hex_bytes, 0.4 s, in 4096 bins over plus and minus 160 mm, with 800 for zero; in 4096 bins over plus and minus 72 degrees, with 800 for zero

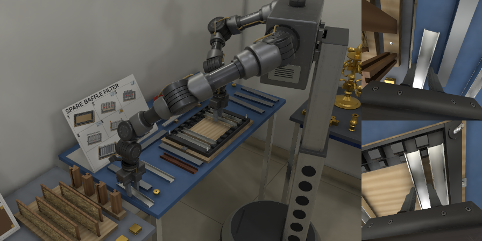R 176 1060 1671, -1 100 1, 62 0 79, 29. L -202 1084 1164, 0 100 0, 67 0 74, 29. Base. Camera 1949, -1 54 84, 100 1 0

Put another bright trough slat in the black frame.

8027FF7DD7FE8067FD99C7FF8007D4800800800FFF800800800
